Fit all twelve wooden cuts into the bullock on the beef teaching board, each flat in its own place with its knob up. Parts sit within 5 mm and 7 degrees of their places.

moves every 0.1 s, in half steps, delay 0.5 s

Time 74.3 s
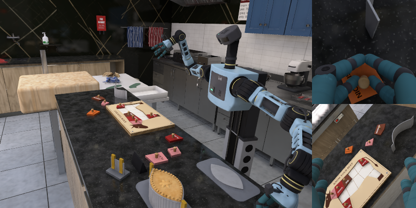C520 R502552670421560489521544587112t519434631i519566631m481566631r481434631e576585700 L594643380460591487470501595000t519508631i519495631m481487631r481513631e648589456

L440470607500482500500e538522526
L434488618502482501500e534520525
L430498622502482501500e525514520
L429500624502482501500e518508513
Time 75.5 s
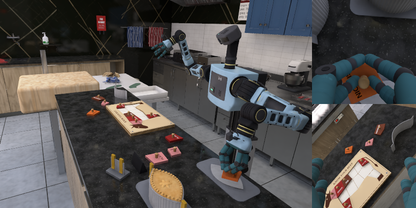C520 R502552670421560490521544587112t519434631i519566631m481566631r481434631e576584700 L571622420465590475444502583000t519508631i519495631m481487631r481513631e659591462

L430500622502482501500t500498499i500503498
L433500622502482501500
L433500622502484501500
L433500622502484501500
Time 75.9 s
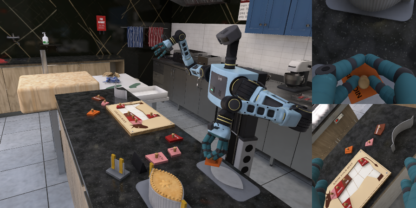C520 R502552671420560490521544587112t519434631i519566631m481566631r481434631e576585700 L559622441468590472436501577000t519508631i519495631m481487631r481513631e653588458

L431500621502482501500e350434501
L431500621503482500500
L431500621502482501500
L433500622502482501500
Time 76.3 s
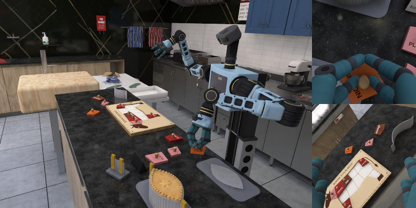C520 R502552670421560490521544587112t519434631i519566631m481566631r481434631e576585700 L547622461471590468428501569000t519507630i519494630m481487631r481513631e637579452

L434500620502482501500
L434498620502482501500e363472580
L432498619502484501500e374478592
L432500619502484501500e385486601
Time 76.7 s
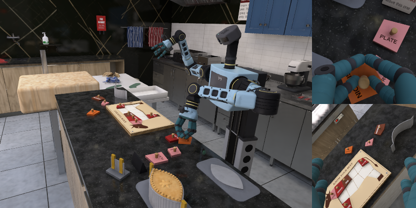C520 R502552671420560490521544587112t519434631i519566631m481566631r481434631e576585700 L535623482474590465421501561000t519507630i519494630m481487631r481513631e612569451

L432500619502482501500e395496607
L432498619503482503500e407504612
L432498619503482503500e417508621
L432500619503484503500
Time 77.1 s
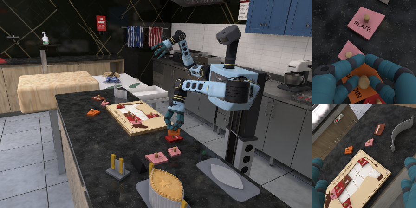C520 R502552671421560490521544587112t519434631i519566631m481566631r481434631e576585700 L524623503478590463415501552000t519507630i519494630m481487631r481513631e586562462

L432500619500484503500
L436498612500484503500
L443498601500486503500
L453498581502488504500
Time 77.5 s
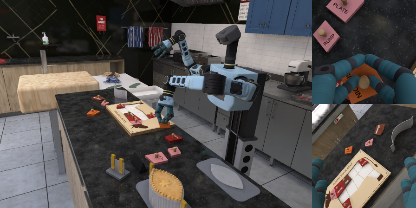C520 R501552671421560490521544587112t519434631i519566631m481566631r481434631e576585700 L512623523483590460410501543000t519507630i519494630m481487631r481513631e568560481

L464498562503490503500
L475498537
L488498516
L496498502500500503500
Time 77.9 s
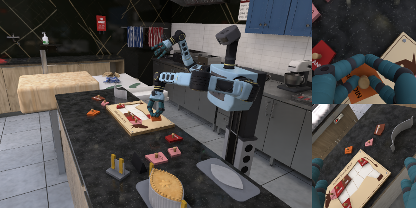C520 R501552671421560490521544587112t519434631i519566631m481566631r481434631e576585700 L501623544487590459406501533000t519507630i519494630m481487631r481513631e557563504

hold
hold
L503498497
hold
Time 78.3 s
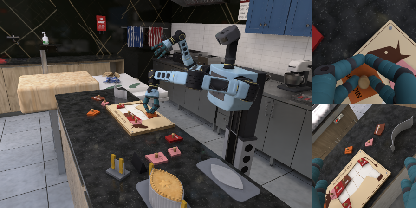C520 R502552671421560489521544587112t519434631i519566631m481566631r481434631e576584700 L495623555489590459404501528000t519507630i519494630m481487631r481513631e554566521

hold
L504498495
hold
hold
hold
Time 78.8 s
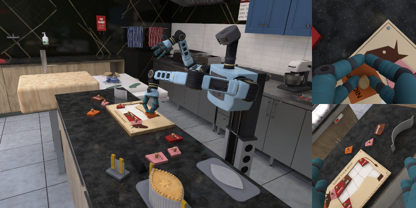C520 R502552671421560489521544587112t519434631i519566631m481566631r481434631e576585700 L495623555488590459404500528000t519507630i519494630m481487631r481513631e554567522

hold
B500498501
B501494503
B503487505
B505479508
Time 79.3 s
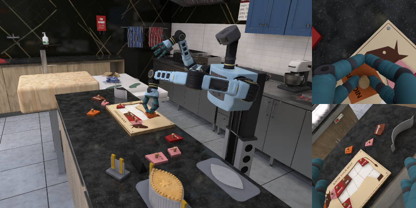C520 R502552671421560489521544587112t519434631i519566631m481566631r481434631e576585700 L495623554488590459404500528000t519507630i519494630m481487631r481513631e554567521

B507472511
B508465514
B509460516
B511455518
B512450520
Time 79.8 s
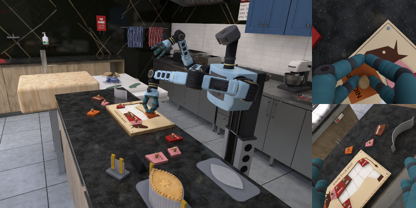C520 R500551671420560489521544588112t519434631i519566631m481566631r481434631e574585702 L494623555488590459404500527000t519507630i519494630m481487631r481513631e554567523

B513446521
L501500498 B513443523
B514442523
B514441524
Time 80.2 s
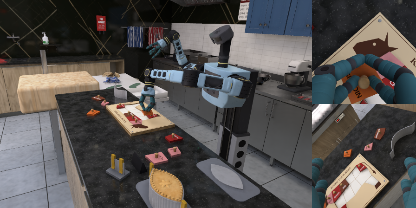C520 R490552680421560486517544588112t519434631i519566631m481566631r481434631e563585712 L489623563490590458403500524000t519507630i519494630m481487631r481513631e550567534

B514441524
B514441524
B514443523
B513446521
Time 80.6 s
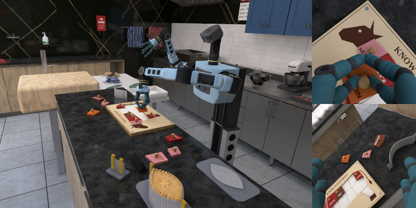C520 R474552692422560481512544589112t519434631i519566631m481566631r481434631e545585728 L479623575492590458402500518000t519507630i519494630m481487631r481513631e542567549

B512449520
B511453519
B510459517
B508465514
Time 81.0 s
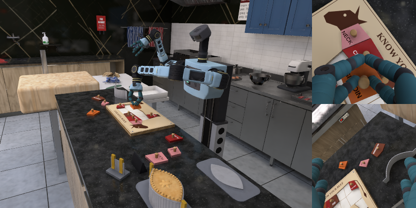C520 R457552702423560476506544590112t519434631i519566631m481566631r481434631e523584745 L470623586495590457401500512000t519507630i519494630m481487631r481513631e533567565

B507471511
B505477509
B503485506
B502492503
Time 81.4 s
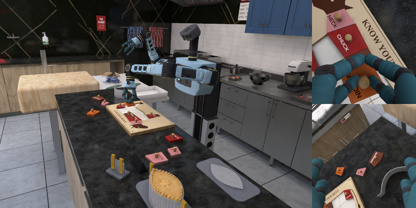C520 R439552712425560471501544590112t519434631i519566631m481566631r481434631e503584758 L459623597498590457400500505000t519507630i519494630m481487631r481513631e523566579

hold
hold
hold
hold
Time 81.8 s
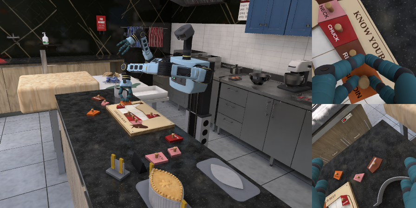C520 R426552718426560468497544590112t519434631i519566631m481566631r481434631e491584765 L451623603500590457400500501000t519507630i519494630m481487631r481513631e518566587

hold
hold
hold
hold
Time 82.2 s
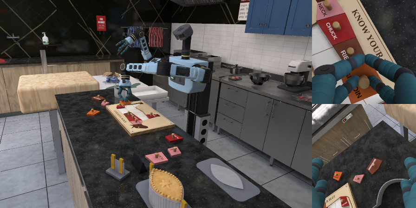C520 R425552718426560468496544590112t519434631i519566631m481566631r481434631e489584766 L450623604500590457400500501000t519507630i519494630m481487631r481513631e517566588

L503514503
L501532508
L501552511502502501500
L501558508
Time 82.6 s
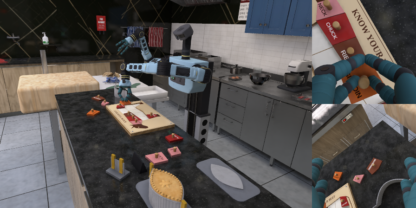C520 R425552718427560468497544590112t519434631i519566631m481566631r481434631e489585766 L450623604500590457400500501000t519507630i519494630m481487631r481513631e516567589

L503552503
L504540501
L504524498
hold
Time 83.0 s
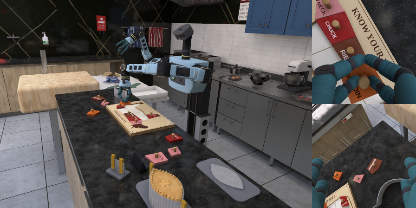C520 R425552718426560468496544590112t519434631i519566631m481566631r481434631e489585766 L450625605500590457400500501000t519507630i519494630m481487631r481513631e516568590

L503502500500500500500
hold
hold
hold
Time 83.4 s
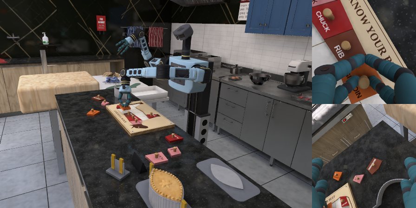C520 R425552718427560468497544590112t519434631i519566631m481566631r481434631e489585766 L450634606499590457400500501000t519507630i519494630m481487631r481513631e515572590

L504506498503500497500
L503512497505500497500
L503518497
L503518497
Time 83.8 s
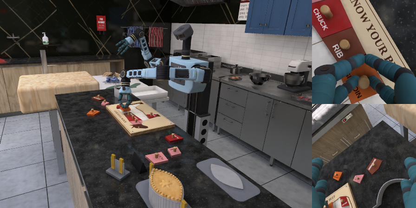C520 R425552718426560468496544590112t519434631i519566631m481566631r481434631e489585766 L450636606499590457400500501000t519507630i519494630m481487631r481513631e515573590

L504516498
L504514498500500500500
L503510497
L501508493
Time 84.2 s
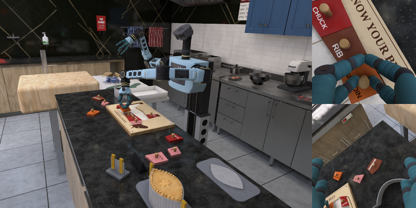C520 R425552718426560468496544590112t519434631i519566631m481566631r481434631e489585766 L450637606500591458400501501000t519507630i519494630m481487631r481513631e515574591

hold
L502504494
hold
L504500498
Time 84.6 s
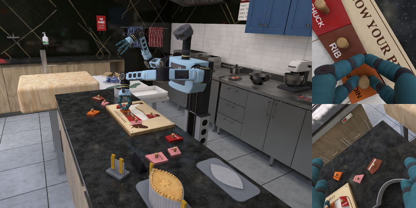C520 R425552718426560468496544590112t519434631i519566631m481566631r481434631e489585766 L450640606501591459400502501000t519507630i519494630m481487631r481513631e515575591

hold
hold
Lt500500499i500502499m500505498r500496498
Lt500505500i500495500m500500499r500500499
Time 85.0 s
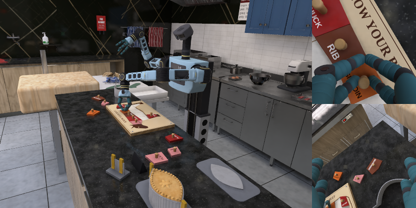C520 R425552718426560468496544590112t519434631i519566631m481566631r481434631e489585766 L449642605501591459400502501000t519507630i519494630m481487631r481513631e515576591

Lt500511501i500488501m500495500r500505500
Lt500512501i500486501m500494500r500507500
Lt500508501m500494501
hold
Lm500498500
hold
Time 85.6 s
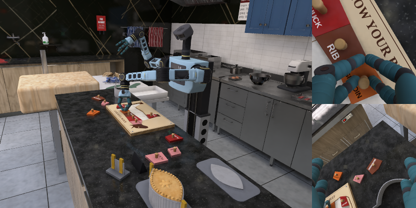C520 R425552718426560468496544590112t519434631i519566631m481566631r481434631e489585766 L449642605501591459400502501000t519508630i519494630m481487631r481513631e515576591

hold
hold
Rt500512500i500488500m500488500r500512500 L503476500
L505450497500502500500
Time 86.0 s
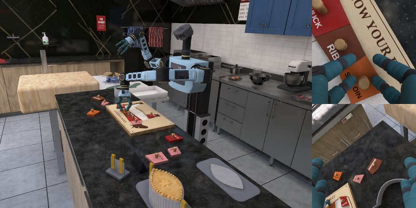C520 R425552718426560468496544590112t519434631i519566631m481566631r481434631e489585766 L449642605501591459400502501024t519520631i519480631m481480631r481520631e515576591

Rt500511500i500489500m500489500r500511500 L515420486500512500500
Rt500510499i500490499m500490499r500510499 L531406471500522500500
Rt500511500i500490500m500490500r500510500 L552408450500532500500
Rt500511500i500489500m500489500r500511500 L569424430500536500500
Rt500512500i500489500m500489500r500511500 L582444415500538500500
Rt500511500i500489500m500489500r500511500 L589458411498538499500
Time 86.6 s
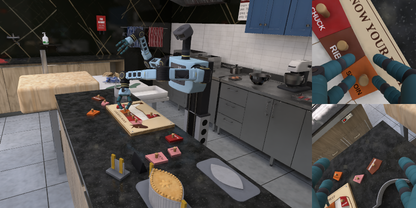C520 R425552718427560468496544590095t519445631i519556632m481556632r481444632e489585766 L449637605501591459400502502024t519520631i519480631m481480631r481520631e515575590

Rt500512500i500489500m500489500r500511500 L592468408498538499500
Rt500512500i500489500m500489500r500511500 L593474406500540497500
Rt500512500i500488500m500488500r500512500 L595478408500540497500
Rt500506500i500488500m500488500r500512500 L596478406500540497500
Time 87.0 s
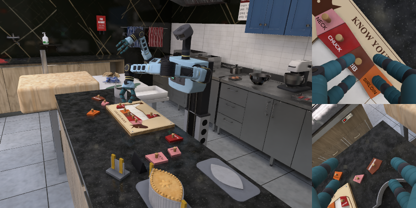C520 R425552718427560468496544590071t519457631i519545631m481545631r481455631e489585766 L457622596492591460402500520024t519520631i519480631m481480631r481520631e522564576

Rt500504500i500494500m500494500r500506500 L595480408500538500500
Ri500498499m500498499r500502499 L596480406500538500500
Rt500506499i500493498m500493498r500507498 L595480408500538500500
Rt500501500i500498500m500498500r500502500 L595480408500540497500
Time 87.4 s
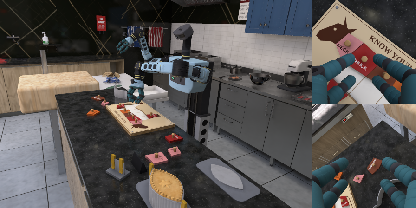C520 R425552718427560468496544590043t519472631i519532632m481532632r481468632e489585766 L471617581482591462409500543024t519520631i519480631m481480631r481520631e538559556

Rt500499500 L595480408498540499500
L593480409498538499500
L587480417500536500500
L576484426500532500500
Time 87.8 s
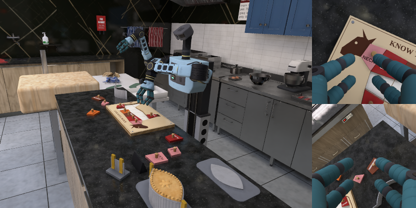C520 R425552718427560468496544590030t519478631i519524631m481524631r481476631e489585766 L484614567475591466420500560024t519520631i519480631m481480631r481520631e562560542

L560488441500524500500
L543490458498516499500
L525494477498510499500
hold
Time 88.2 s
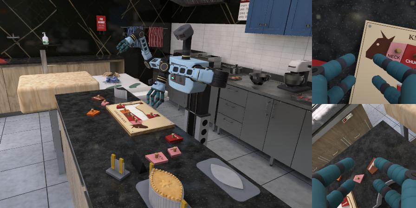C520 R425552718427560468496544590027t519478631i519522631m481522631r481478631e489585766 L500610551467591473436500577024t519520631i519480631m481480631r481520631e588567537

L505498497
hold
hold
hold
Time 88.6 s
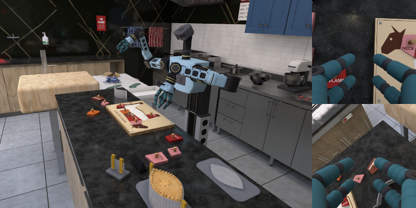C520 R425552718426560468496544590028t519478631i519522631m481522631r481478631e489585766 L511608540463591479450500586024t519520631i519480631m481480631r481520631e604573540

hold
hold
R504498501 L502500501
hold
hold
R504498501 L503500503
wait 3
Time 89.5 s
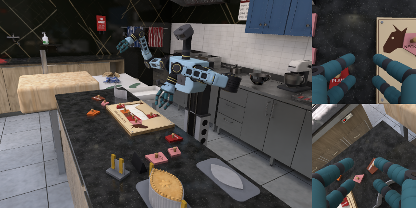C520 R425552718426560468496544590028t519478631i519522631m481522631r481478631e489585766 L511607539463591479451500587024t519520631i519480631m481480631r481520631e606574541

hold
R495500496499498502500
R485502490499496504500
R472506481499492507500
R461510471498488511500
R448516462498484517500e495516493
R435522453497480521500e492522491
R424528444497478527500e491526489
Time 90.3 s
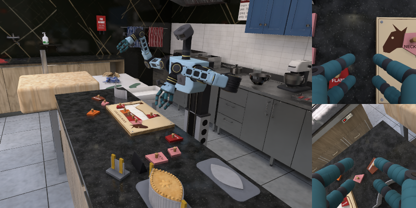C520 R425552718426560468496544590028t519478631i519522631m481522631r481478631e489585766 L512608539463591479451500587024t519520631i519480631m481480631r481520631e606574541

R418536436496476531500e491528489
R413544426497474537500e491534486
R413552421498474541500e489534485
R416562410499472547500e489540482
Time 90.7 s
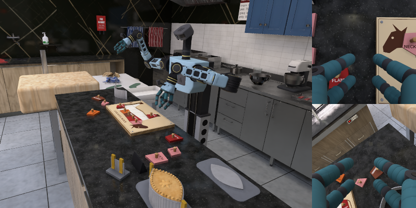C520 R418553713426556463488544589028t519478631i519522631m481522631r481478631e488585766 L512608539463591479451500587024t519520631i519480631m481480631r481520631e606574541

R424572404501472554500e489546479
R440582396501472559500
R458592391501472565500
R480598384502472571500e490552469
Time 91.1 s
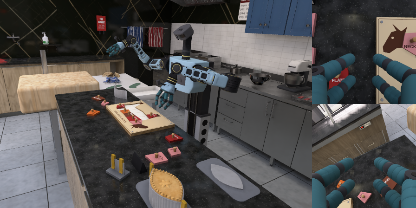C520 R404559703423543453470541586028t519478631i519522631m481522631r481478631e487589764 L511608539463591479451500587024t519520631i519480631m481480631r481520631e606574541

R494580388522476596500
R501534402560486635500
R507486410595502671500
R522456405613512695500
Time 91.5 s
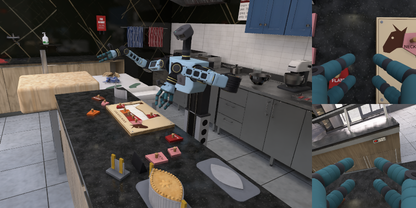C520 R390570687423522441447528580028t519478631i519522631m481522631r481478631e485595761 L511608539463591479451500587024t519520631i519480631m481480631r481520631e606574541

R542454388619516706500
R565468371620514715500
R582492359617508718500
R594522357613500722500
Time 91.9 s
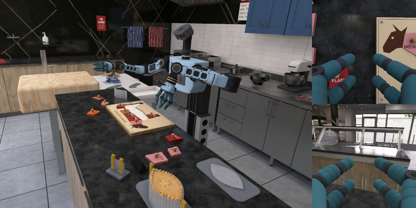C520 R386582668428492431432484572028t519478631i519522631m481522631r481478631e482603756 L511608539463591479451500587024t519520631i519480631m481480631r481520631e606574541

R596552363609490724500e449462439
R593582379602476720500e451452441
R596604400595454698500e455444442
R602620430597432660500e458438442
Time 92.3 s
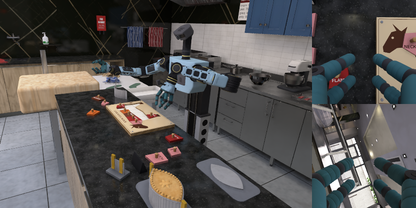C520 R391575650448469421513405529028t519478631i519522631m481522631r481478631e474605746 L511608539463591479451500587024t519520631i519480631m481480631r481520631e606574541

R594632468606426622500e464434444
R563634513615432596500e468430445
R521620555620446582500e474428448 L502498501
R476594588621462574500e480428450
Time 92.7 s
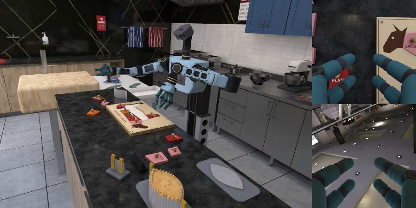C520 R407582626485485402598486487028t519478631i519522631m481522631r481478631e466600736 L512608539463591479451500587024t519520631i519480631m481480631r481520631e606574541

R443558610615478569500
R427522619606490564500
R420490621596500558500
R424466614584506553500
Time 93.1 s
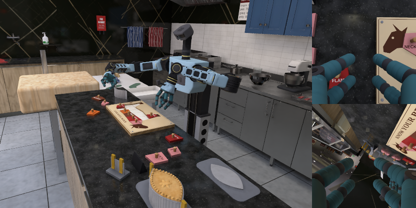C520 R423605617514544411574555539028t519478631i519522631m481522631r481478631e460590728 L512608539463591479451500587024t519520631i519480631m481480631r481520631e606574541

R433450601571512546500
R447444584559514539500
R460448566545514531500
R473458548531510522500
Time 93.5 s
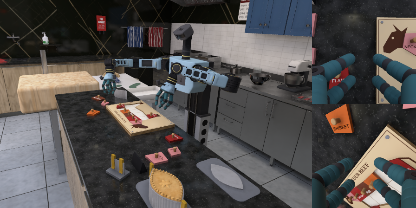C520 R416620634498592460543537582028t519478631i519522631m481522631r481478631e457579721 L511608539463591479451500587024t519520631i519480631m481480631r481520631e606574541

R485472529519506514500
hold
hold
hold
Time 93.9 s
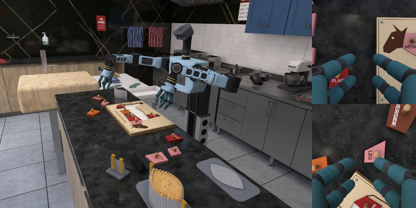C520 R404613653471596503541509591028t519478631i519522631m481522631r481478631e457571718 L511608539463591479451500587024t519520631i519480631m481480631r481520631e606574541

hold
R503522503
R503546503
R502580504
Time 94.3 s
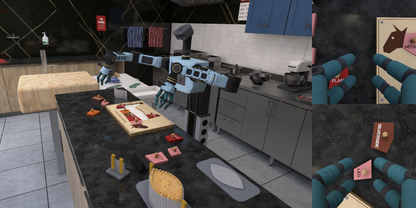C520 R400608660462591519545500589028t519478631i519522631m481522631r481478631e457568717 L511608539463591479451500587024t519520631i519480631m481480631r481520631e606574541

R500600503
R502604501
R502594501500500500500
R503574503
